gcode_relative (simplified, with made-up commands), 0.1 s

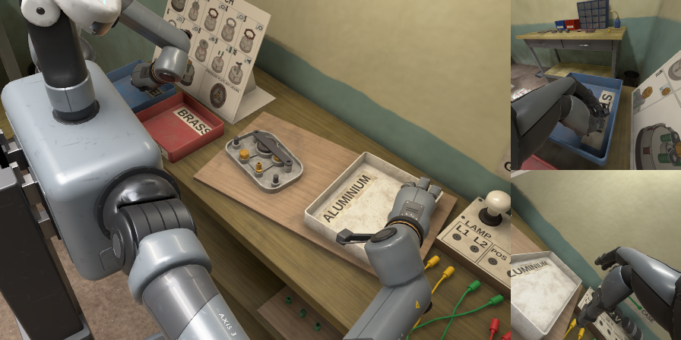R 540 -288 196, 49 19 -85, 73 45 52, 96, tips 17 -13 122, 29 106 123, 6 107 125, -18 107 121. L 377 551 40, 36 39 -85, 73 -68 -1, 9, tips 16 -33 123, 25 -59 124, 6 -59 125, -14 -43 56. Camera -60 -655 969, 39 58 -72, 84 -54 2

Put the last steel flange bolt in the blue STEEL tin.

T2 G91 G1 X0.0 Y0.0 Z0.0 A0.0 B0.0 C0.0 S0.0
T2 M100 (thumb) 0.0 1.8 0.6
T2 M100 (middle) 0.0 -1.4 0.7
